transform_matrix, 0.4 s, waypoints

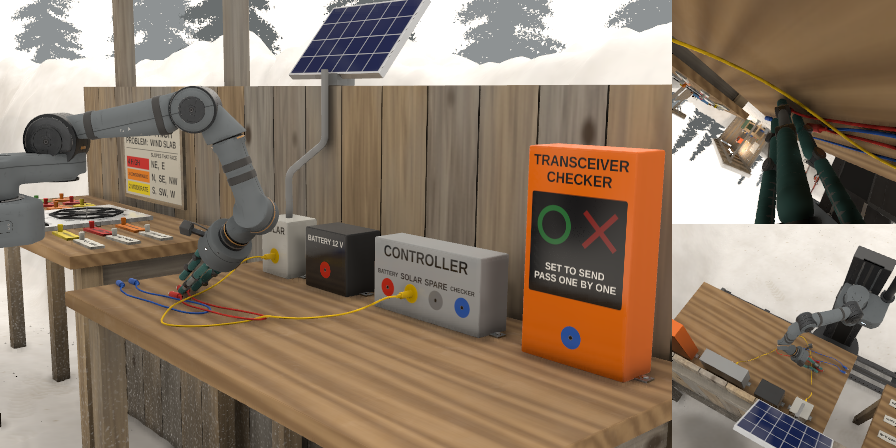R 481 -26 23, -10 78 -62, 8 -61 -79, 26. Base. Camera -397 -1595 452, 63 76 -16, 77 -64 0
matrix: 0.992 0.083 -0.099 0.481 0.129 -0.614 0.779 -0.026 0.004 -0.785 -0.619 0.023; gripper: 0.026
base: 0.000 0.000 0.000

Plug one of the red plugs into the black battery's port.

matrix: 0.992 0.083 -0.098 0.480 0.129 -0.613 0.779 -0.026 0.004 -0.786 -0.619 0.020; gripper: 0.000
